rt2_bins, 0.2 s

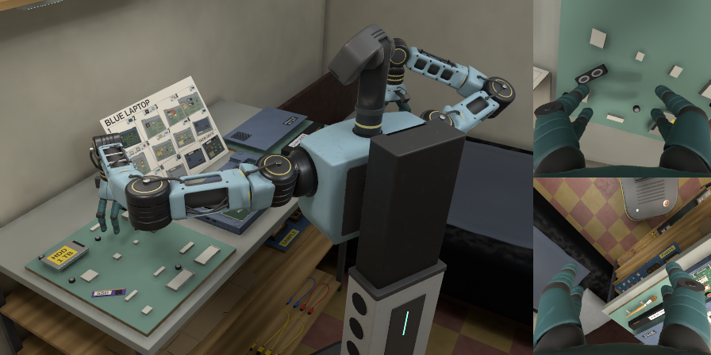R 300 -291 1043, 0 0 -100, 20 98 0, 112, tips 19 -66 131, 19 66 131, -19 66 131, -19 -66 131. L 430 525 896, 4 3 -100, -76 65 -1, 86, tips 19 51 131, 19 -51 131, -19 -51 131, -19 50 131. Base. Camera -770 718 1740, 74 -41 -53, -48 -88 0

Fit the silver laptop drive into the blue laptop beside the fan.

0 128 128 128 128 128 128 0 128 128 128 128 128 128 128 128 128 128 128 128 122 166 128 126 131 103 60 128 128 128 128 128 128 128 128 128 128 128 128 128 128 128
